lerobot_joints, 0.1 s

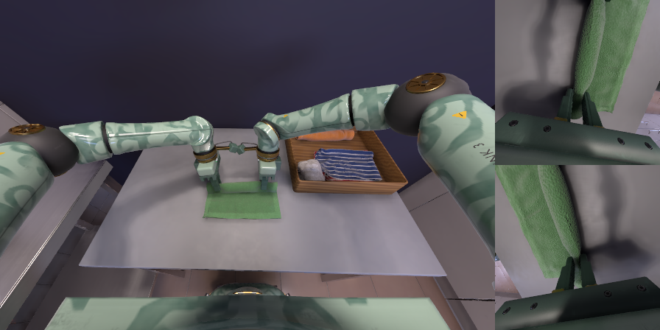R joints 102 10 -125 81 -84 73 -52, 458 -56 835, -25 3 -97, 97 0 -25, 12. L joints 86 29 -100 88 122 -88 -6, 455 105 835, -24 -15 -96, -97 0 24, 18. Torso joints 309. Base. Head 0 52. Camera 153 0 1337, 62 0 -79, 0 -100 0
{"right_j1.pos": 101.7, "right_j2.pos": 10.2, "right_j3.pos": -125.1, "right_j4.pos": 80.6, "right_j5.pos": -84.4, "right_j6.pos": 73.1, "right_j7.pos": -51.7, "right_grip.pos": 11, "left_j1.pos": 85.7, "left_j2.pos": 28.6, "left_j3.pos": -100.0, "left_j4.pos": 88.3, "left_j5.pos": 121.7, "left_j6.pos": -87.6, "left_j7.pos": -5.9, "left_grip.pos": 16, "t1.pos": 308.9, "forward.pos": 0.0, "left.pos": 0.0, "turn_left.pos": 0.0, "pan.pos": 0.0, "tilt.pos": 52.0}

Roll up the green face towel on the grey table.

{"right_j1.pos": 104.4, "right_j2.pos": 11.0, "right_j3.pos": -126.5, "right_j4.pos": 86.4, "right_j5.pos": -91.3, "right_j6.pos": 65.5, "right_j7.pos": -40.9, "right_grip.pos": 9, "left_j1.pos": 85.9, "left_j2.pos": 30.7, "left_j3.pos": -99.4, "left_j4.pos": 93.5, "left_j5.pos": 110.5, "left_j6.pos": -82.2, "left_j7.pos": -3.5, "left_grip.pos": 14, "t1.pos": 308.9, "forward.pos": 0.0, "left.pos": -0.1, "turn_left.pos": 0.0, "pan.pos": 0.1, "tilt.pos": 52.0}
